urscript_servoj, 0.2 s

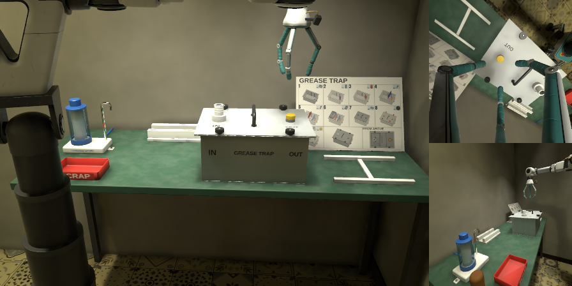R joints 96 105 -91 73 -93 93 67, 275 -751 348, 0 0 -100, 16 99 0, 79, tips 0 -46 199, 40 23 199, -40 23 200. Torso joints 481. Base. Camera -843 -244 610, 90 -19 -39, -22 -98 -1
servoj([1.6740, 1.8275, -1.5927, 1.2687, -1.6218, 1.6284, 1.1738])
rq_move(139)
set_thumb([0.000, -0.046, 0.199])
set_index([0.040, 0.023, 0.199])
set_middle([-0.040, 0.023, 0.200])
set_torso([0.481])
set_base([0.000, 0.000, 0.0000])

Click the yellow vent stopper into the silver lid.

halt
